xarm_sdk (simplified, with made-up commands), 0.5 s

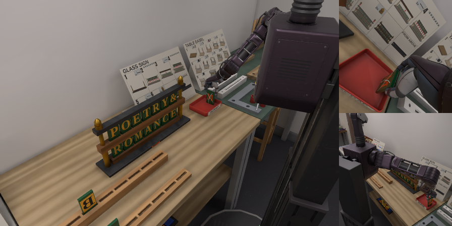R 346 -420 81, -1 -4 -100, 94 -34 1, 30, tips 12 10 104, 12 67 105, 5 38 53, -9 36 47, -18 35 43. Base. Camera 120 689 729, 32 -75 -58, -92 -38 -1
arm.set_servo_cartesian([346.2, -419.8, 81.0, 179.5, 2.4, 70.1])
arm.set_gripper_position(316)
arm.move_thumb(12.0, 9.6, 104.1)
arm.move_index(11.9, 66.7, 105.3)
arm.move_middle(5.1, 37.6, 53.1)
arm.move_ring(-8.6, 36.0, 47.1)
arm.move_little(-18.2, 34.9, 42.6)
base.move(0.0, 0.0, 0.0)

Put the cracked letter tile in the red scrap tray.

arm.set_servo_cartesian([351.4, -406.8, 79.0, 179.5, 11.3, 70.2])
arm.set_gripper_position(156)
arm.move_thumb(12.8, 25.9, 101.7)
arm.move_index(13.8, 50.2, 102.4)
arm.move_ring(-8.9, 35.4, 47.0)
arm.move_little(-17.9, 34.9, 42.5)
base.move(0.1, 0.3, 0.0)
